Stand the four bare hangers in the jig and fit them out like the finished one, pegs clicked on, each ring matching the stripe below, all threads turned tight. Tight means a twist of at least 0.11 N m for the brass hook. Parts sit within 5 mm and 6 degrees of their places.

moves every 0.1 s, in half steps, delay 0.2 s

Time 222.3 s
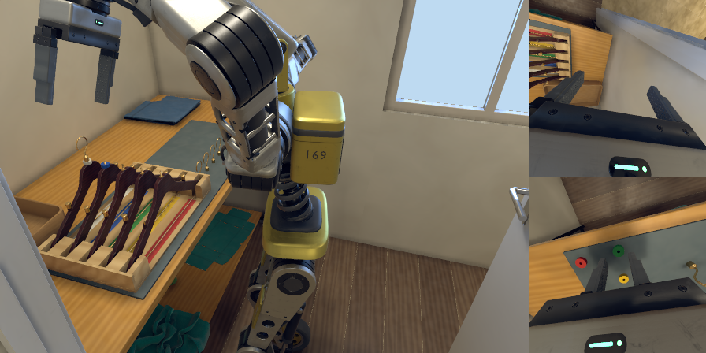C533 R482684611500600500471500404036e532589577 L429555381478592467478463410110e491530353

hold
hold
R500524500
R500548500
R500550500
R502540501
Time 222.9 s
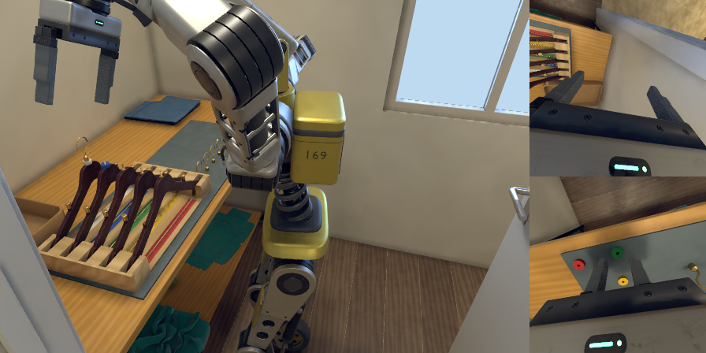C533 R482689611500600500471500404036e529590578 L429555381478592467478463410110e491530353

R502522501
R500508500500500500464
hold
hold
hold
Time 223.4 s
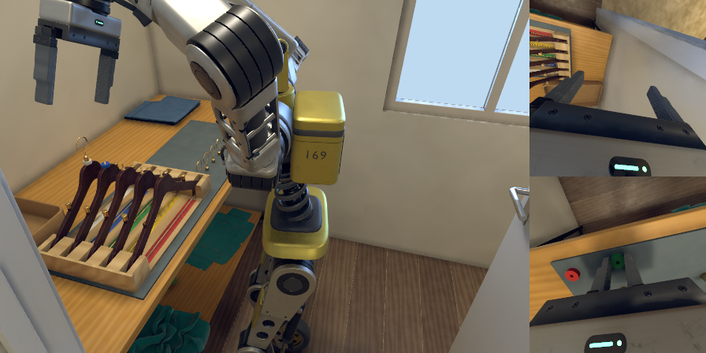C533 R482694611500600500471500404023e525591579 L429555381478592467478463410110e491530353

R498498499
R496482495
R491464486
R474456455500498500500
R455456424500492500500
R444456405500482500500e512500497
R440454400500472500500
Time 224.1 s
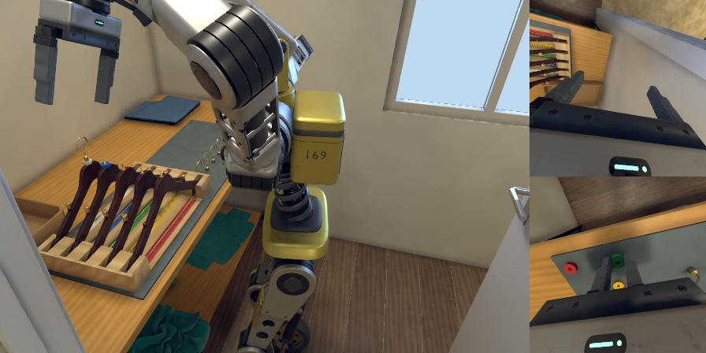C533 R477687604500600500472500404023e530589577 L429555381478592467478463410110e491530353

R439452399497466500500
R440452397497462500500
R440450397500460500500
R440450397500460500500
R440448400498460499500
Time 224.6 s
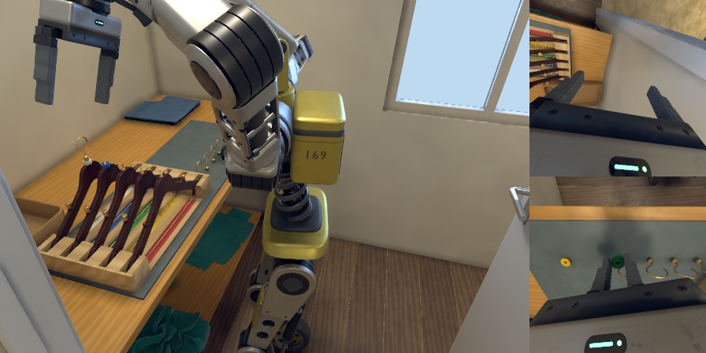C533 R461674577500600500501500400023e526590578 L429555381478592467478463410110e491530353

R440446400498460499500
R440446400500460500500
R442446401499460502500
R442446401497460500500
R439446401498460499500
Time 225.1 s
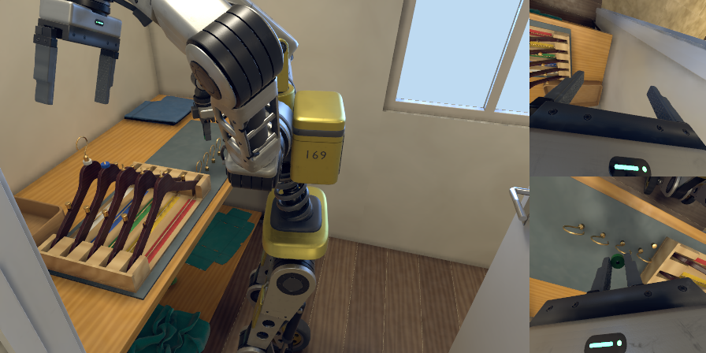C533 R445659549500600501538501408023e506593581 L429555381478592467478463410110e491530353

R439448399500460500500e378492476
R440448400500460500500e381484465
R440448400500460500500e385480453 Le500502500
R439452399500460500500
R438456396499460502500
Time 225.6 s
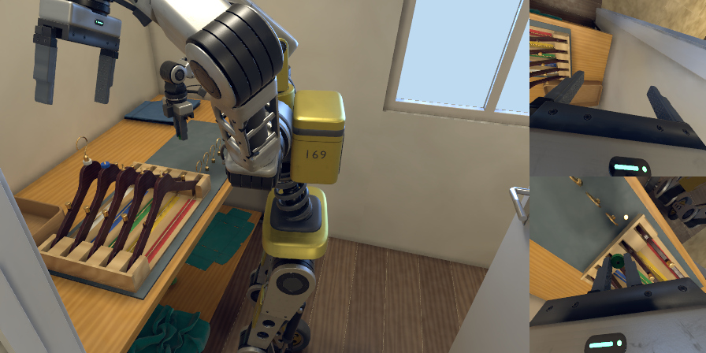C533 R428644522500600500570500429022e474591573 L429555381478592467478463410110e491530353

R438458396497460500500
R438462396500460500500
R437468395499464502500e420478407
R438480393499472502500e431480403
R442492401499482502500
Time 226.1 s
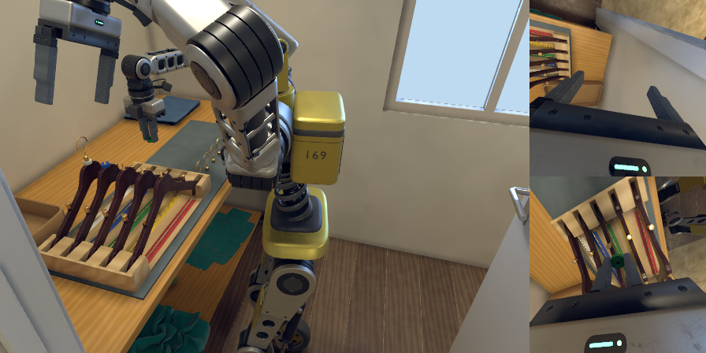C533 R411633494501600500591500459022e447586552 L429555381478592467478463410110e491531353

R457514430499490502500
R476532462
R491526486
hold
hold
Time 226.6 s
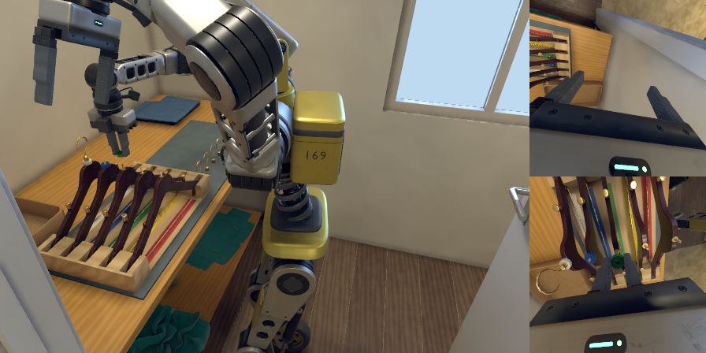C533 R399635475500600500596500471022e438586536 L429555381478592467478463410110e491530353

hold
hold
hold
R502500501
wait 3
R499514502
R497526500
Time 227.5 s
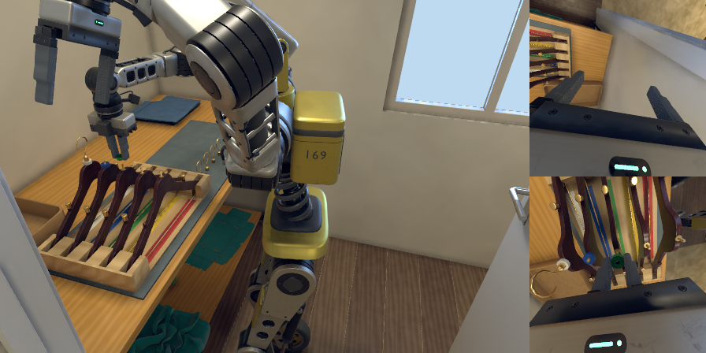C533 R400635475500600500596500471022e438586536 L429555381478592467478463410110e491530353

R497528500
R497522500
R500524500
R502526501
R500518500
